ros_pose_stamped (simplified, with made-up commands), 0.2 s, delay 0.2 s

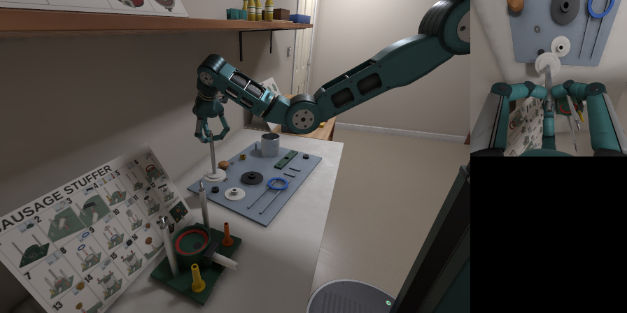R 643 93 1100, 0 0 -100, -80 60 0, 9, tips 0 -12 136, 11 7 136, -12 7 136. Base. Camera 238 673 1414, 42 -77 -47, -89 -46 -5
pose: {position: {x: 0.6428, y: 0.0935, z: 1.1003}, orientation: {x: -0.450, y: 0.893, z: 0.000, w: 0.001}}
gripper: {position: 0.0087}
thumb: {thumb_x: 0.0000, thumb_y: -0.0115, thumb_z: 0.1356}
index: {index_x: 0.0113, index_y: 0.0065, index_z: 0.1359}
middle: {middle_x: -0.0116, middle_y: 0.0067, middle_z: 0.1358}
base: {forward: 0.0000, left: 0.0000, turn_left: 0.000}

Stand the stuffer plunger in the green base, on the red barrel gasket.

pose: {position: {x: 0.6442, y: 0.1955, z: 1.1093}, orientation: {x: -0.485, y: 0.875, z: 0.001, w: 0.001}}
gripper: {position: 0.0000}
thumb: {thumb_x: 0.0000, thumb_y: 0.0012, thumb_z: 0.1247}
index: {index_x: -0.0068, index_y: -0.0037, index_z: 0.1192}
middle: {middle_x: 0.0068, middle_y: -0.0040, middle_z: 0.1191}
